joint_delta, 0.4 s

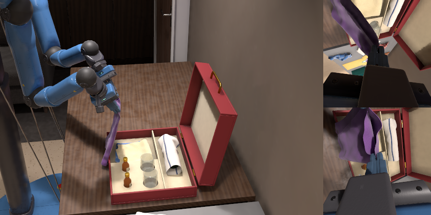R joints 38 -2 130 34 -111 -115, 416 -332 289, 46 30 -83, 88 -1 48, 2. L joints -52 12 108 -1 -79 134, 418 -219 288, 41 -52 -75, 88 -1 48, 2. Torso joints 812. Base. Camera 366 -1736 1172, 14 84 -53, 99 -16 1

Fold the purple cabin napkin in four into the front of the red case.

R465530452476510518498 L531522454530505479503 B500500500
